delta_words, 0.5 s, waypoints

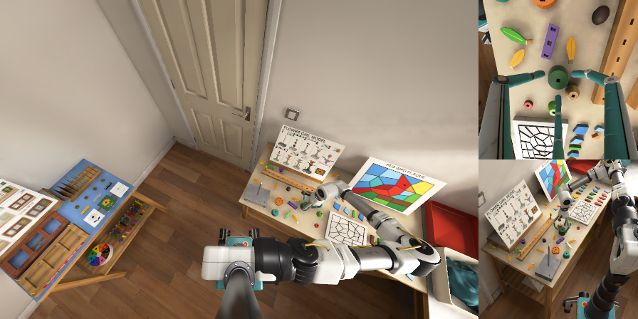R 453 1098 267, 0 100 0, 78 0 63, 64, tips 0 -39 199, 33 19 199, -33 19 199. Base. Camera 1155, -1 87 49, 100 1 0

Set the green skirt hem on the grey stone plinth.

R right 1 down 30 tipleft 1 open 1t500500500i500500500m500500500 B500500500
